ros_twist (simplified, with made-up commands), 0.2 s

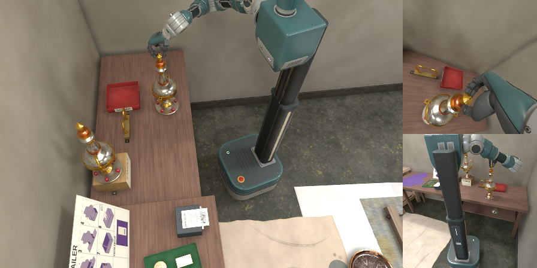R 473 -308 1132, 0 0 -100, 79 -61 0, 26, tips 15 24 124, 24 65 125, 6 65 125, -11 43 56, -23 41 51. Base. Camera 669 761 2165, -19 -48 -86, -93 36 0

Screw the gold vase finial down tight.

twist: {linear: {x: 0.000, y: 0.000, z: 0.000}, angular: {x: 0.00, y: 0.00, z: 0.00}}
gripper: {position: 0.031}
thumb: {thumb_x: 0.001, thumb_y: -0.015, thumb_z: 0.001}
index: {index_x: 0.000, index_y: 0.015, index_z: 0.001}
middle: {middle_x: 0.000, middle_y: 0.015, middle_z: 0.001}
ring: {ring_x: 0.000, ring_y: 0.000, ring_z: 0.000}
little: {little_x: 0.000, little_y: 0.000, little_z: 0.000}
cmd_vel: {linear: {x: 0.000, y: 0.000}, angular: {z: 0.00}}
